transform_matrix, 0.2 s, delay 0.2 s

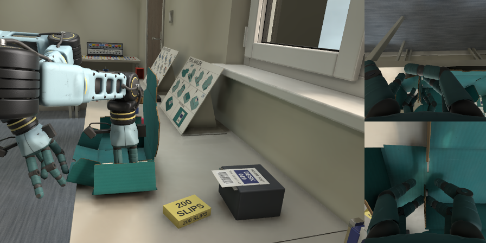R 504 -97 43, 4 0 -100, 0 100 0, 34, tips 19 -25 131, 19 25 131, -19 6 125, -19 -8 126. L 340 -77 37, 43 -1 -90, 3 100 0, 53, tips 19 -24 104, 19 -93 114, -19 -51 130, -19 3 128. Base. Camera 455 -757 397, 27 91 -31, 96 -26 6
right matrix: -0.999 0.001 0.040 0.504 0.001 1.000 0.000 -0.097 -0.040 0.000 -0.999 0.043; gripper: 0.034; thumb: 0.019 -0.025 0.131; index: 0.019 0.025 0.131; middle: -0.019 0.006 0.125; ring: -0.019 -0.008 0.126
left matrix: -0.904 0.025 0.426 0.340 0.023 1.000 -0.010 -0.077 -0.427 0.001 -0.904 0.037; gripper: 0.053; thumb: 0.019 -0.024 0.104; index: 0.019 -0.093 0.114; middle: -0.019 -0.051 0.130; ring: -0.019 0.003 0.128
base: 0.000 0.000 0.000

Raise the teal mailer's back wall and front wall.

right matrix: -0.999 0.000 0.036 0.504 0.000 1.000 0.000 -0.097 -0.036 0.000 -0.999 0.041; index: 0.019 0.025 0.132; middle: -0.019 -0.005 0.119; ring: -0.019 0.004 0.120
left matrix: -0.915 0.025 0.404 0.338 0.023 1.000 -0.010 -0.081 -0.404 0.000 -0.915 -0.001; thumb: 0.019 -0.025 0.104; middle: -0.019 -0.052 0.131; ring: -0.019 0.003 0.127
